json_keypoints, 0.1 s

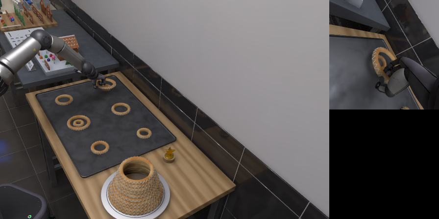R 624 -300 49, 0 0 -100, 97 -25 0, 4, tips 15 27 90, 15 50 92, 6 36 56, -8 34 50. Base. Camera -652 -1095 1022, 77 23 -60, 35 -93 9
{"arm": {"points": [623.6, -300.1, 169.0, 612.1, -297.3, 49.0, 635.1, -303.3, 49.0], "thumb": [14.6, 26.9, 89.5], "index": [15.0, 50.0, 91.9], "middle": [5.7, 36.5, 55.7], "ring": [-8.1, 33.7, 50.1]}, "base": [0.0, 0.0, 0.000]}

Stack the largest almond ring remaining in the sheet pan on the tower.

{"arm": {"points": [578.0, -335.3, 209.0, 568.6, -332.0, 89.0, 587.3, -338.9, 89.0], "thumb": [15.7, 35.4, 85.7], "index": [16.5, 40.9, 86.9], "middle": [5.7, 36.5, 54.8], "ring": [-8.1, 33.7, 49.3]}, "base": [0.0, -0.1, 0.000]}
